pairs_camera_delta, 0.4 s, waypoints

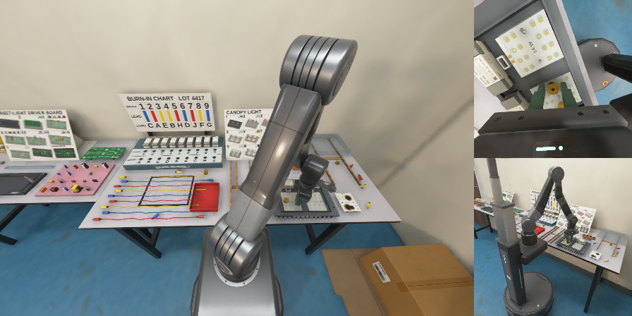R 283 191 729, 0 71 70, -35 66 -67, 31. Base. Head 0 45. Camera 709, 0 -71 -71

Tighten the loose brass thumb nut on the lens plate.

position x=+0 y=+0 z=+0 rotation rx=+0.3 ry=-35.7 rz=-35.3 | base forward=+0 left=+0 turn_left=+0.0
